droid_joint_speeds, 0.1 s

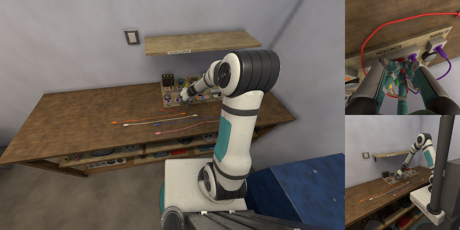R joints -3 24 116 63 16 -87, 651 91 61, 49 27 -83, 70 45 56, 6, tips 0 -12 143, 10 -2 148, 6 9 146, -6 9 145, -10 -2 148. Torso joints 587. Base. Camera 15 185 723, 58 -2 -81, -3 -100 0

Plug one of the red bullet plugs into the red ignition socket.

[0.00, 0.03, 0.01, 0.11, -0.02, -0.11, 0.85, 0.000, 0.000, 0.000, 0.000, 0.000, 0.000, 0.000, 0.000, 0.000, 0.000, 0.000, 0.000, 0.000, 0.000, 0.000, 0.000, 0.000, 0.000, 0.00]
